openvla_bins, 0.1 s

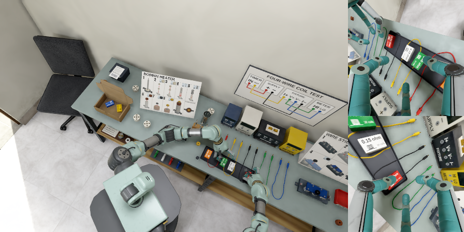R 500 367 1344, 19 -14 97, 96 -16 -22, 49, tips 0 -33 146, 28 16 146, -28 16 147. L 338 257 1370, 46 69 56, -84 55 2, 82, tips 0 49 146, 42 -25 147, -42 -25 147. Base. Camera 1442, 5 -46 -89

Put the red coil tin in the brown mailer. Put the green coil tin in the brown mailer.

128 129 130 128 128 128 89 128 128 128 128 128 128 128 128 128 130 133 131 128 128 128 147 128 128 128 128 128 128 128 128 128 128 128 128
